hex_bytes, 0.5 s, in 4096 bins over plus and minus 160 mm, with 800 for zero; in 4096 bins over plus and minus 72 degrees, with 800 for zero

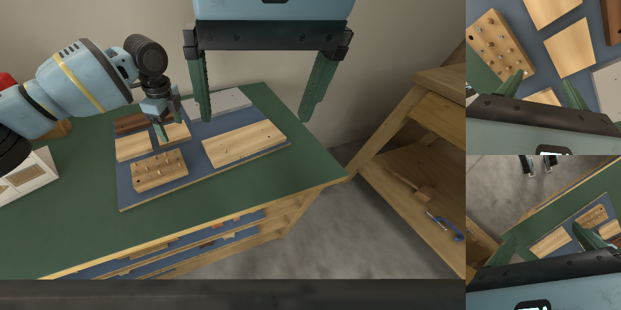R 28 127 178, 0 100 0, -100 0 0, 110. L -189 358 407, -1 100 0, 26 0 97, 78. Base. Head 0 50. Camera 466, 0 77 64, 100 0 0

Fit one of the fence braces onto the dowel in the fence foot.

800800800800800800000D467C296F7F580648F000800800800800800
